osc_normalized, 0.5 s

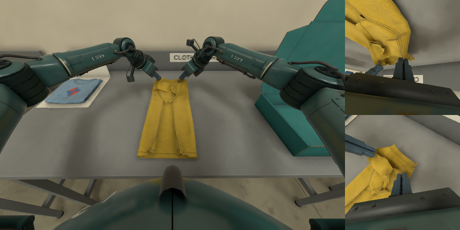R 680 -51 85, 41 47 -78, 79 -62 4, 3. L 675 73 85, 42 -48 -77, 77 64 2, 3. Base. Head 0 45. Camera 111 0 380, 71 0 -71, 0 -100 0

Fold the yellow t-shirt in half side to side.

[-0.161, 0.000, 0.189, -0.022, -0.009, 0.097, 1.00, -0.161, 0.004, 0.194, 0.030, -0.012, -0.106, 0.99, 0.000, 0.000, 0.000, 0.000, 0.000]
